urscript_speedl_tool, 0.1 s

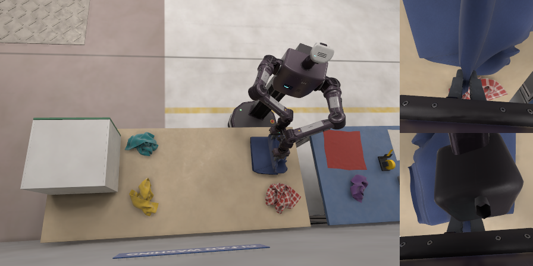R 743 1707 581, 1 97 -25, -100 0 -5, 11. L 750 1707 415, 1 95 -31, 100 0 5, 11. Base. Camera 2686, 10 94 33, 99 -10 0

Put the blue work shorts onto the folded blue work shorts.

speedl(in_tool([-0.021, 0.084, 0.075, 0.00, 0.00, 0.00]), a=5) # right
rq_move(241) # right
speedl(in_tool([0.023, -0.081, 0.077, 0.00, 0.00, 0.00]), a=5) # left
rq_move(242) # left
set_base([0.000, 0.000, 0.00])
